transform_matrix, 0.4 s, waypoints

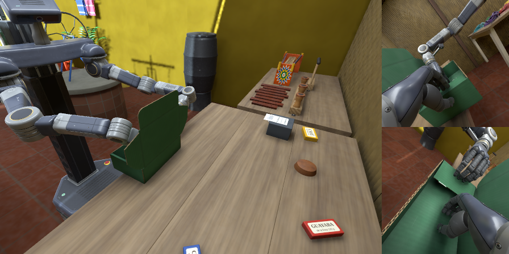R 634 -39 798, 0 -1 -100, 7 100 -1, 30, tips 15 23 125, 21 67 125, 4 68 125, -12 69 121, -27 72 109. L 608 96 856, -5 -52 -85, 8 85 -53, 24, tips 17 -21 125, 21 -59 125, 4 -60 124, -13 -64 122, -28 -66 110. Base. Camera 1078 -469 1334, -41 74 -53, 87 49 1
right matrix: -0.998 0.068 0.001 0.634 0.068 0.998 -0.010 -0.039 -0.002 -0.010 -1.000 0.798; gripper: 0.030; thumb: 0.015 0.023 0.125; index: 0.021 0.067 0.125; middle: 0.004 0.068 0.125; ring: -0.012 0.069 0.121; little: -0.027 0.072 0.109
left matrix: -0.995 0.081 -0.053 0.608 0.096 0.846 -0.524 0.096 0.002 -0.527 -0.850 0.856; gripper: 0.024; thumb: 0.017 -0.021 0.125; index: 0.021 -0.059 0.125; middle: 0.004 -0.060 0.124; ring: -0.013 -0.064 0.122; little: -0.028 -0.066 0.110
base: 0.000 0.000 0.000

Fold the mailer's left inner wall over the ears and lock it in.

right matrix: -0.998 0.066 -0.003 0.632 0.066 0.998 0.000 -0.040 0.003 -0.001 -1.000 0.787; gripper: 0.027; thumb: 0.015 0.025 0.125; index: 0.021 0.068 0.125; ring: -0.013 0.069 0.121; little: -0.028 0.072 0.109
left matrix: -0.995 0.091 -0.033 0.608 0.097 0.937 -0.335 0.094 0.000 -0.337 -0.942 0.846; gripper: 0.009; thumb: 0.016 -0.025 0.123; index: 0.021 -0.056 0.124; ring: -0.013 -0.056 0.121; little: -0.027 -0.058 0.110
